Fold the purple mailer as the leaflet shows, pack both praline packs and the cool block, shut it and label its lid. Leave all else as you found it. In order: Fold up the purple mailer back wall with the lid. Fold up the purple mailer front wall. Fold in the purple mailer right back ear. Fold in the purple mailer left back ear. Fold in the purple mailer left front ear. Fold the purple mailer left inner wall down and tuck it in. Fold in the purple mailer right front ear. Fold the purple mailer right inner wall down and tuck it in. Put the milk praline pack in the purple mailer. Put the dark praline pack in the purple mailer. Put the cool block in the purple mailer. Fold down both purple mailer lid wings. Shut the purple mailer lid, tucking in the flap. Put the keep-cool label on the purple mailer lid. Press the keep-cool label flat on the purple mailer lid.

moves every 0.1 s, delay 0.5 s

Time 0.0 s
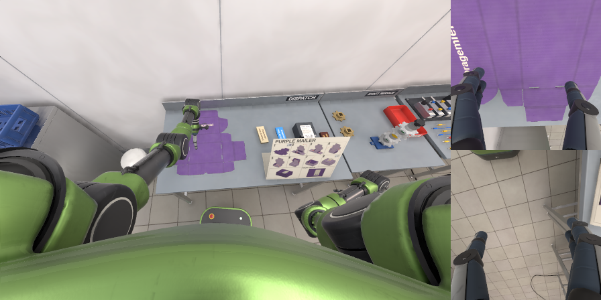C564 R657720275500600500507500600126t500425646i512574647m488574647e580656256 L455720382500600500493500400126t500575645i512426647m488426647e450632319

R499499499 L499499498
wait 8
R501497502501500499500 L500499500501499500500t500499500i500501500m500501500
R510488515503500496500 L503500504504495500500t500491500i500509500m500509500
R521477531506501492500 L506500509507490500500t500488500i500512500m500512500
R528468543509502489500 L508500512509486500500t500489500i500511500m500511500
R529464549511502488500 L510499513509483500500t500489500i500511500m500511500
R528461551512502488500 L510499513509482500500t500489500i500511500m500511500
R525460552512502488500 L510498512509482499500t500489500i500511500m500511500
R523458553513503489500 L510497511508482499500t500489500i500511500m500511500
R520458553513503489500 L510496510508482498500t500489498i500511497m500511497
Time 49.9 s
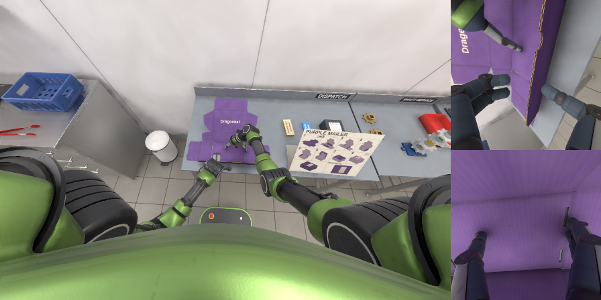C564 R519737369500600501600500494126t500425646i512573647m488573647e549649289 L489721342503565576499576435046t500532630i512470630m488469631e437659242

R530489511503493501500t500505500i500496500m500496500 L525495530493462477500
R533494513504492501500t500516500i500488500m500488500 L521505540491462476500
R534497513505492501500t500501500i500499500m500499500 L513515546489463477500
R534499513506491502500t500511500i500491500m500491500 L503524548488463478500
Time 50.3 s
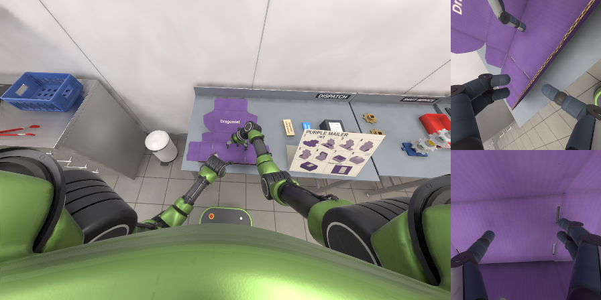C564 R520730369499600501600501495101t500440646i512558647m488558647e550651285 L488718339485573567539566436045t500532630i512470630m488469631e439659244

R533500513506489502500t500497500i500502500m500502500 L495531546487464480500
R532500514508487503500 L492541538489470484500
R531501516510485505500i500503500m500503500 L492547527492478488500
R527501516512483506500 L494543515495488493500
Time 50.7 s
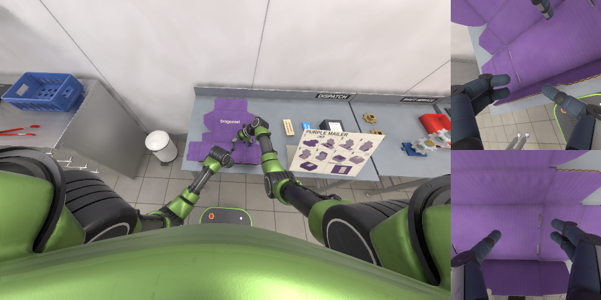C564 R529726373498600504600502503079t500451646i512548647m488548647e553650287 L495716347479583552577547457045t500532630i512470630m488469631e446660254

R523502516513482507500 L496533506498494497500
R519503513515481507500 L498523501
R514507511516482508500 L499518499
R509514505517484508500 L500512498
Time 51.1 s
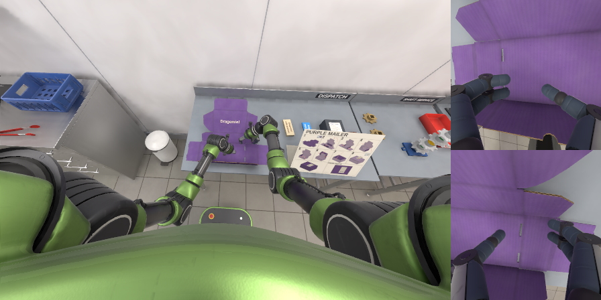C564 R540726377495599511599504515072t500455646i512544647m488544647e557649290 L496726361482593531597523488045t500532630i512470630m488469631e452659268

R503521501517487507500
R492518498512492505500
R482511500 L497507498
R474503501 Lt500504503
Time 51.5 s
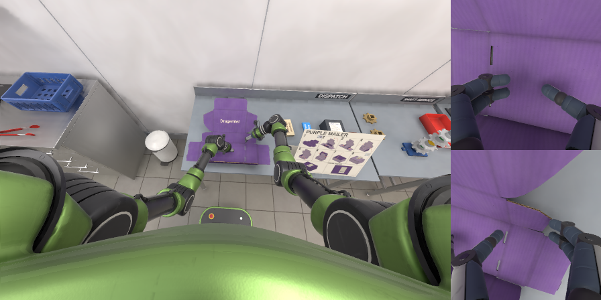C564 R548726383484596523594507535075t500454646i512545647m488545647e562645295 L494738365484596525599517498045t500532630i512470630m488469631e454657275

R470500501 Lt500505504
R469500501 Lt500506504
R470500501501500500500 Lt500506505
R468500500505500503500 Lt500508505
